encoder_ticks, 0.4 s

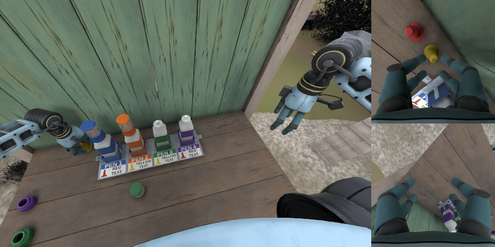R joints -35 79 50 123 -90 107 68, 345 -410 240, 0 1 -100, -73 68 0, 67, tips 19 -42 131, 19 42 131, -19 42 131, -19 -42 131. L joints 76 58 -95 83 -100 65 -14, 538 351 50, 14 0 -99, 74 -66 10, 26, tips 18 22 131, 19 -21 131, -19 -21 131, -19 21 131. Torso joints 701. Base. Camera 126 -18 614, 60 -15 -79, -24 -97 0
1651,2943,2615,3447,1024,3262,2827,67,19,-42,131,19,42,131,-19,42,131,-19,-42,131,2909,2706,967,2990,913,2786,1892,26,18,22,131,19,-21,131,-19,-21,131,-19,21,131,701,0,0,2048

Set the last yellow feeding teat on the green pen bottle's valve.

1651,2943,2615,3447,1024,3262,2827,68,19,-42,131,19,42,131,-19,42,131,-19,-42,131,2904,2704,967,2985,914,2780,1892,25,19,20,131,19,-19,131,-19,-20,131,-19,20,131,701,0,0,2048
